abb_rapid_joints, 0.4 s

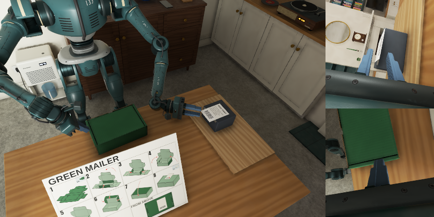R joints 77 33 -81 66 106 -72 -64, 579 -131 957, 0 51 -86, 100 3 1, 0. L joints 61 24 -99 52 -13 -86 33, 656 371 905, 63 77 1, 1 0 -100, 30. Torso joints 435. Base. Camera 1191 -116 1688, -59 32 -74, 45 89 4
T_ROB_R: MoveAbsJ [77.0,32.9,-80.6,65.8,106.1,-72.1,-64.3], vmax, fine, tool0;
T_ROB_R: g_MoveTo 0.0;
T_ROB_L: MoveAbsJ [61.1,23.6,-99.4,52.5,-13.3,-85.7,32.7], vmax, fine, tool0;
T_ROB_L: g_MoveTo 29.9;
Set_torso [435.4];
Set_base [0.0,0.0,0.0];

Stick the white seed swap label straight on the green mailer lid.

T_ROB_L: MoveAbsJ [61.3,22.9,-99.1,48.3,-13.4,-82.0,33.1], vmax, fine, tool0;
Set_base [-0.1,0.1,0.0];
